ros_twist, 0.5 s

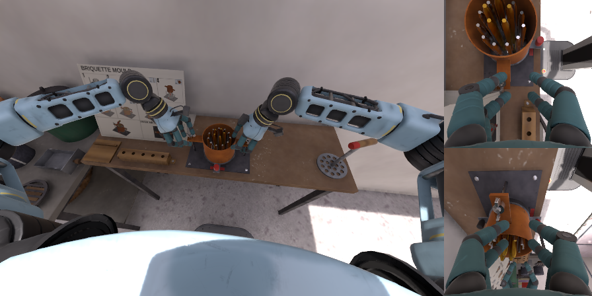R 425 -14 939, 0 39 -92, -100 0 0, 30, tips 19 -21 130, 19 25 131, -19 25 131, -19 -25 131. L 421 175 938, 0 -39 -92, -100 0 0, 34, tips 19 25 131, 19 -25 131, -19 -20 130, -19 25 131. Base. Head 7 57. Camera 120 9 1370, 53 6 -84, 12 -99 0

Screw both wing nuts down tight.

right_twist: {linear: {x: 0.020, y: -0.028, z: 0.028}, angular: {x: -0.19, y: 0.20, z: -0.56}}
right_gripper: {position: 0.017}
right_thumb: {thumb_x: 0.000, thumb_y: 0.015, thumb_z: 0.000}
right_index: {index_x: 0.000, index_y: -0.018, index_z: 0.000}
right_middle: {middle_x: 0.000, middle_y: -0.016, middle_z: -0.001}
right_ring: {ring_x: 0.000, ring_y: 0.018, ring_z: -0.001}
left_twist: {linear: {x: 0.022, y: -0.014, z: 0.028}, angular: {x: 0.19, y: -0.16, z: -0.46}}
left_gripper: {position: 0.020}
left_thumb: {thumb_x: 0.000, thumb_y: -0.017, thumb_z: 0.000}
left_index: {index_x: 0.000, index_y: 0.014, index_z: 0.001}
left_middle: {middle_x: 0.000, middle_y: 0.012, middle_z: 0.002}
left_ring: {ring_x: 0.000, ring_y: -0.015, ring_z: 0.001}
cmd_vel: {linear: {x: 0.000, y: 0.000}, angular: {z: 0.000}}
head: {pan: 0.00, tilt: 0.00}
